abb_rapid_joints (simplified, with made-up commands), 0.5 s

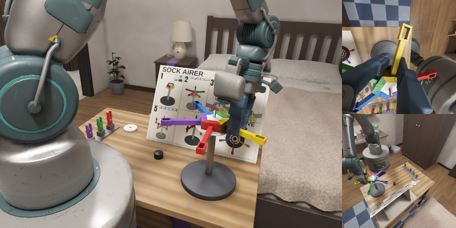R joints 17 31 113 -7 50 -104, 431 -162 212, -24 -1 -97, -97 -2 24, 23. Torso joints 249. Camera -121 -410 543, 69 58 -44, 65 -76 1
MoveAbsJ [17.3,31.1,112.5,-6.7,50.1,-103.6], v10, fine, tool0;
g_MoveTo 23.0;
Set_torso [249.2];

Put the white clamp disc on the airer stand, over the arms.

MoveAbsJ [15.9,25.0,111.7,-6.0,56.9,-104.7], v150, fine, tool0;
g_MoveTo 63.0;
